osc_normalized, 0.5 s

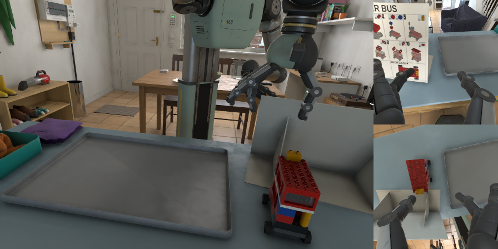R 621 -338 274, 0 -4 -100, -74 -67 2, 82, tips 0 -51 145, 23 102 129, 0 49 147, -23 102 129. L 346 -111 182, 62 -65 -44, -74 -66 -7, 90, tips 0 55 145, 23 -102 129, 0 -52 147, -23 -102 129. Base. Camera 887 -752 410, -76 52 -38, 54 84 6

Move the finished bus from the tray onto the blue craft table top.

done
